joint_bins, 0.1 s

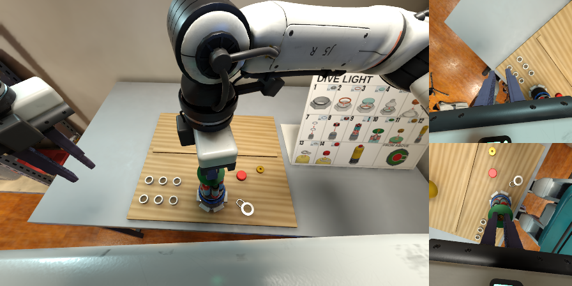R joints 94 13 -80 117 -82 97 6, 300 0 1002, 0 1 -100, -99 -16 0, 15. L joints 141 67 -124 136 -68 88 114, 300 265 1025, 0 0 -100, 78 -63 0, 25. Torso joints 367. Base. Head -2 55. Camera 142 -3 1325, 57 -2 -82, -4 -100 0

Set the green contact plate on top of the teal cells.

127 128 127 128 127 127 128 23 128 128 128 128 128 128 128 49 128 128 128 128 128 128
